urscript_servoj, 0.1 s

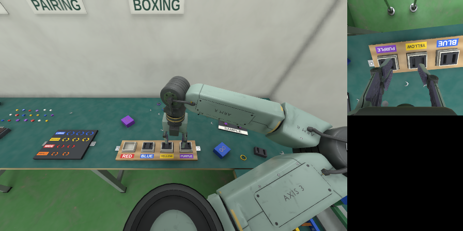R joints 75 103 -68 140 -65 93 74, 512 -6 78, 0 0 -100, 11 99 0, 59. Torso joints 573. Base. Head 0 45. Camera 237 0 505, 71 0 -71, 0 -100 0
servoj([1.3077, 1.7995, -1.1880, 2.4369, -1.1335, 1.6308, 1.2956])
rq_move(130)
set_torso([0.573])
set_base([0.000, 0.000, 0.0000])
set_head([-0.0016, 0.7852])

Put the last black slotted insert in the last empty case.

servoj([1.4789, 1.7461, -1.1760, 2.4141, -1.1553, 1.6965, 1.1470])
set_base([0.000, 0.000, -0.0001])
